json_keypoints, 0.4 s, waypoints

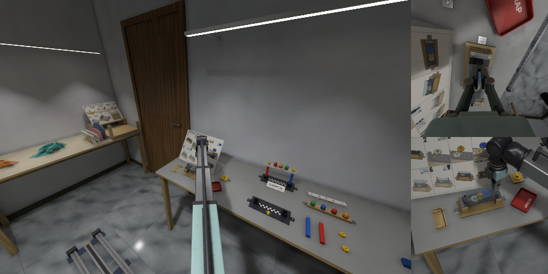R 529 -675 109, 0 0 -100, -21 98 0, 5. Camera 5 92 771, 49 -77 -40, -84 -54 0
{"arm": {"points": [529.3, -674.9, 228.6, 532.0, -686.9, 108.6, 526.9, -662.7, 108.6]}}

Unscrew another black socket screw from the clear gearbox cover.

{"arm": {"points": [529.4, -674.9, 227.5, 538.8, -678.3, 107.5, 520.1, -671.2, 107.5]}}
